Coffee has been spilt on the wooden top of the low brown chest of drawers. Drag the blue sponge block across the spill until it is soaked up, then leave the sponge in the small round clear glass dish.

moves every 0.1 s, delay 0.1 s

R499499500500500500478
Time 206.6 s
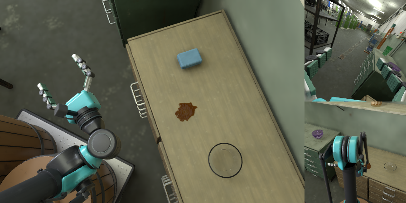C577 R430654310443507582579477557116

R502499502501502500500
R507500505502504500500
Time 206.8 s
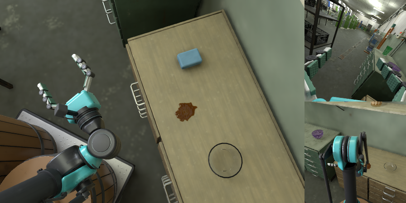C577 R430654310443507582579477557116

R516501511503508501500
R524501518505513501500
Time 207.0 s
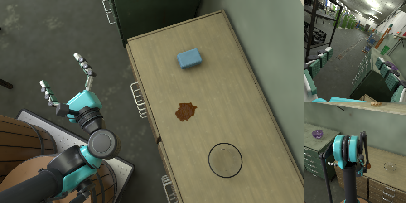C577 R432654312446505584581476553108

R530502523506516501500
R533503525507517502500
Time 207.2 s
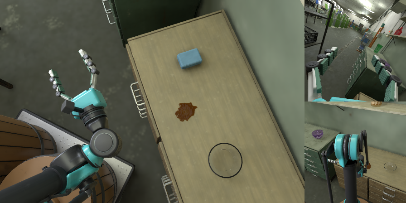C577 R438654316455501589587475543094

R536505525506518502500
R538506525506518503500
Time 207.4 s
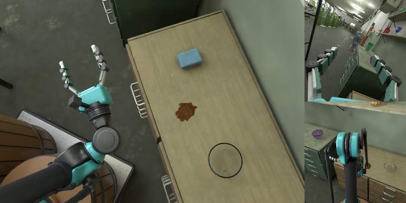C577 R446655322467496594592475531094

R539506525505518503500
R539507525504519504500
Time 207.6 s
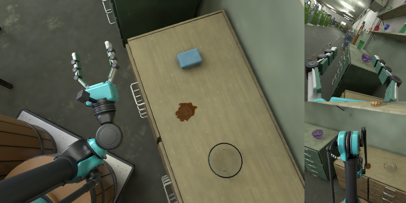C577 R455657327480491597595476518094

R539509523504519505500
R539511522503519505500
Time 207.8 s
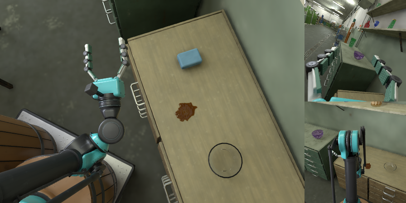C577 R463659332493488599598479504094

R539513521502519506500
R539514520501519506500
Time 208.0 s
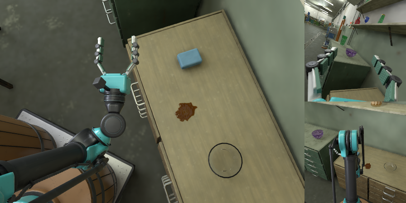C577 R472662337507485599598483490094

R538516519500518507500
R537518517499518507500
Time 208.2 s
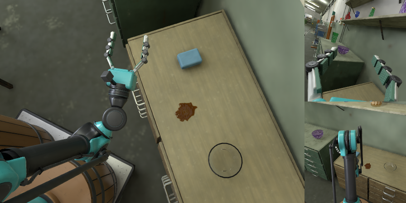C577 R481665342521485597597488477094

R536520515498518508500
R534522514497518509500
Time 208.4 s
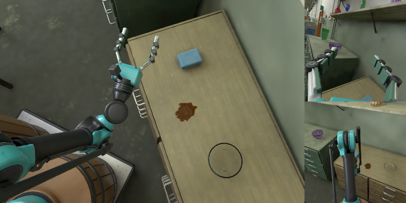C577 R489670345534487593593493465094

R533524512496517509500
R531525511495517509500
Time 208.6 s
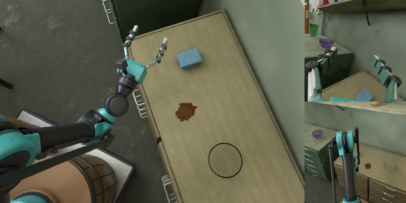C577 R497675348546492588588498453094

R531526510495517509500
R528527509494516510500
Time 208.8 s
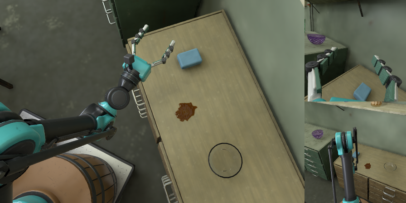C577 R504681351557498582582502443094

R527529508493516510500
R524531507492515510500
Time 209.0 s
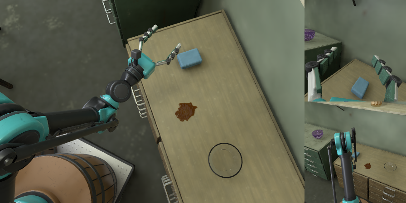C577 R510687352566506575575505434094

R524532505492515510500
R523532504492514511500
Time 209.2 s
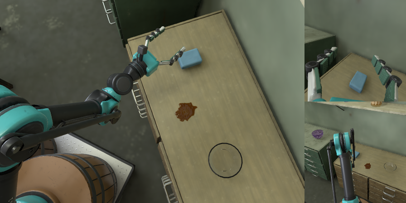C577 R516695354573515567567507426094

R521533504491514511500
R520534503491514511500
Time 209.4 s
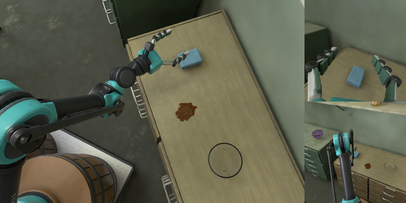C577 R521702355578525558558507419094

R519535502491513511500
R519536501491512512500
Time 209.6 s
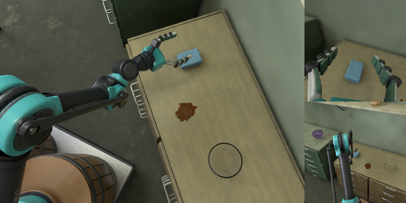C577 R526710355581535548549506413094

R516535501491511511500
R513531500492510509500
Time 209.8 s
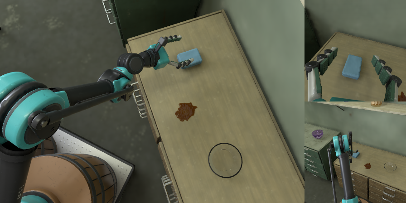C577 R530719356581545538541504409094

R509524500494507507500
R505517499496505505500
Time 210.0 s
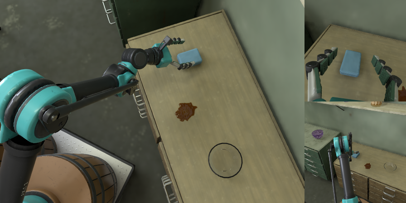C577 R532725356580551530534502406094

R502510499498503503500
hold
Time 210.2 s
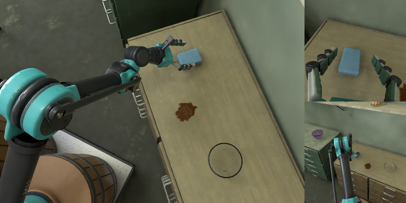C577 R533729356579555527531500405094

hold
hold
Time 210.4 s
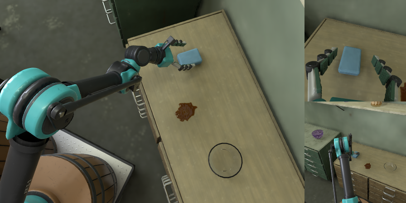C577 R533730356579555526531500405094

hold
hold
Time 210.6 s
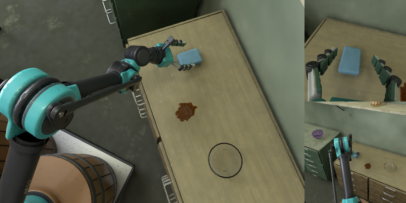C577 R533729356579555526531500405094

R499497499
R499496499
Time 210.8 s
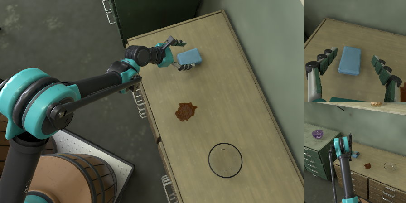C577 R533729356579555526531500405094

hold
hold
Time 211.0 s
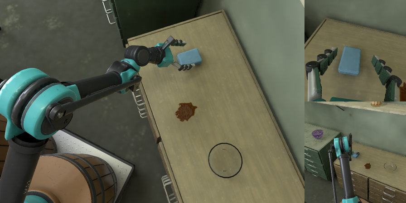C577 R533729356579555526531500405094

R500500500
R501505501
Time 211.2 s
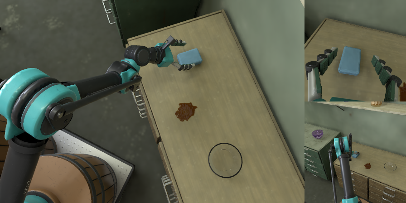C577 R533729356579555526531500405094

R501510502
R503517504500499500500
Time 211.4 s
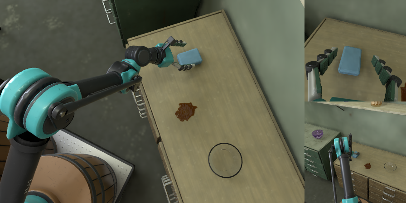C577 R534731356579555526531500405094

R504522505
R506522505
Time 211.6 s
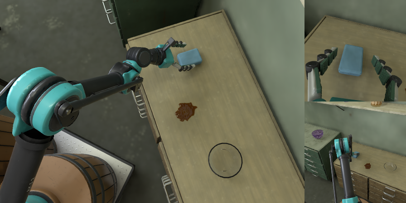C577 R535735357579555527532500405094

R506519504500500500482
R506514502
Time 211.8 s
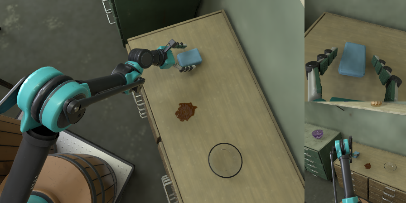C577 R536740358579555527532500405094

R504509501
R502504500
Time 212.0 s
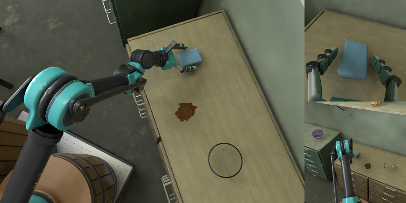C577 R537743359579555527532500405091

hold
hold
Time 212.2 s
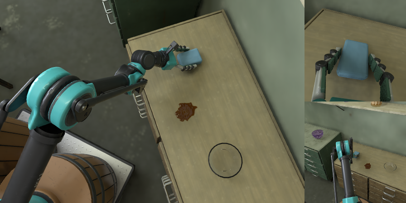C577 R538744359579555527532500405076

R499498500500500500472
hold
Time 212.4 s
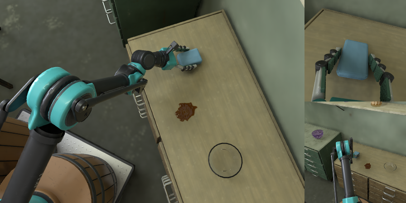C577 R538744359579555527532500405074

hold
hold
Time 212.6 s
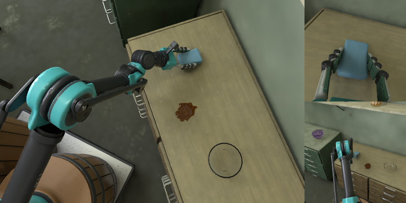C577 R538744359579555527532500405057

hold
hold
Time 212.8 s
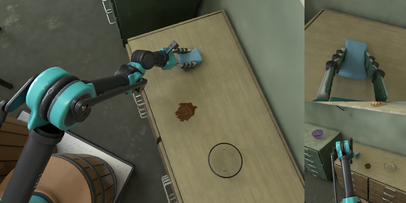C577 R538744359579555527532500405050

hold
hold
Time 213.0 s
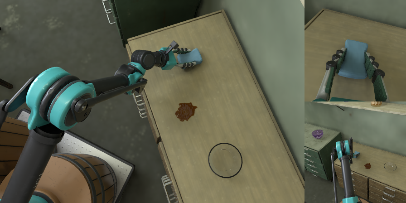C577 R538744359579555527532500405050

R500493497500502500500
R500485493500504500500
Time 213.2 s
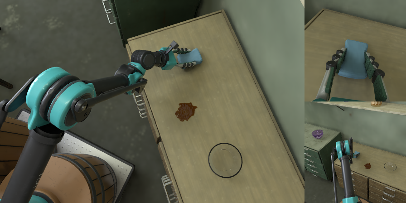C577 R538744359579555526532500405050

R500479483500509500500
R499477473500513501500
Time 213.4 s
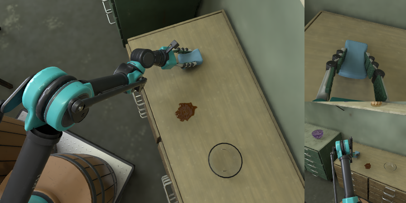C577 R538740357580555523528500404050

R499481466500516501500
R499486461500517501500
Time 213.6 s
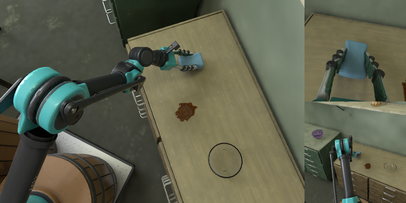C577 R538736350581556515517501402050

R499492460500518501500
R499497459500518501500
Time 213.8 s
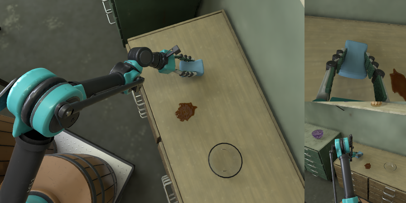C577 R537734342582557504505501400050

R499502460499518501500
R498506460499518501500
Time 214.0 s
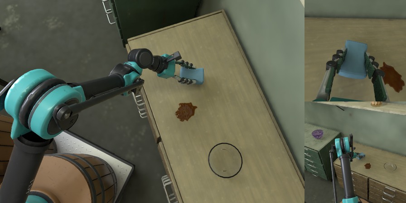C577 R537734333581558494492501400050

R498510464500517501500
R499513468500515501500
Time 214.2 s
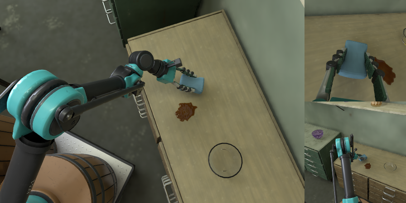C577 R537735325579558483479501402050

R499515475499512501500
R499516482499510501500
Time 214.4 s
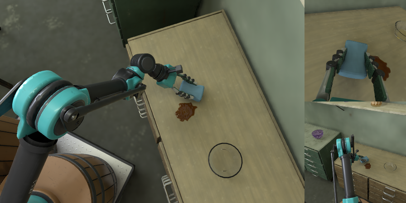C577 R537739318577559475469501405050

R499514489500507500500
R499510493500504500500
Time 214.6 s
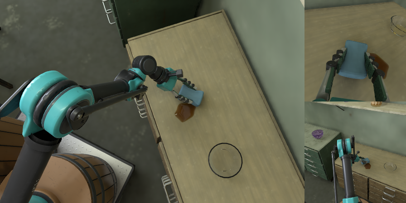C577 R537742315575559470463500407050

R499505497
hold
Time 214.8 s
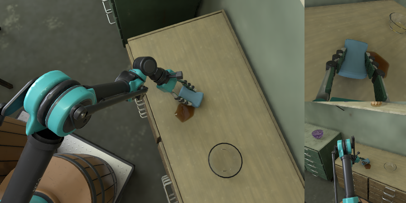C577 R536744314574559469461500408050

R500501499500501500500
hold
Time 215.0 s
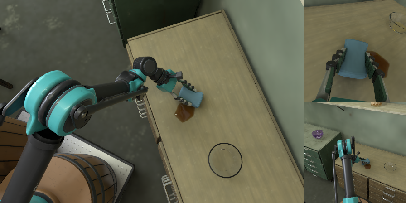C577 R536744314574559469461500408050

hold
R496500493
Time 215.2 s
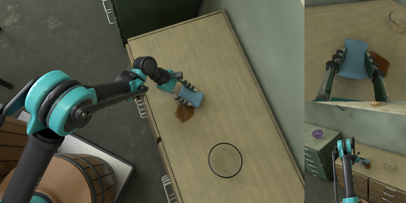C577 R537745314574559468460500408050

R493500485500501501500
R491499480500502501500
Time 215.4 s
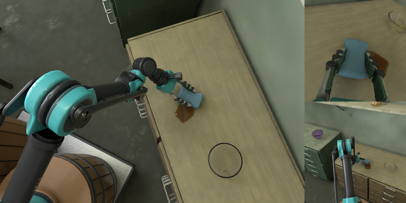C577 R536745312574559468460500408050

R489500478
R488500477500502500500
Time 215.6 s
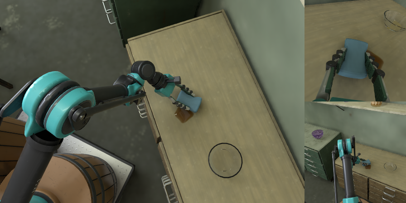C577 R534744308574559467459500409050

R488500476
R488500476499502501500
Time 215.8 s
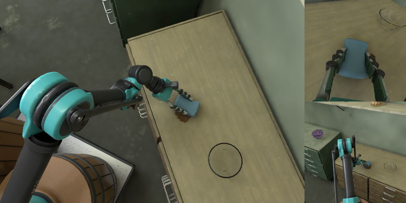C577 R531745303573559466458501409050

R489499476499503501500
R489500476500503500500
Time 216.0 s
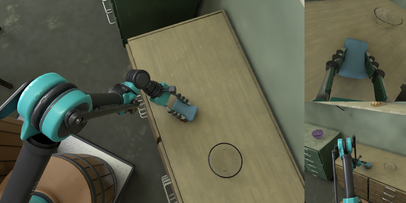C577 R529745298573559465457500410050

R492500477500503500500
R502500480500503501500
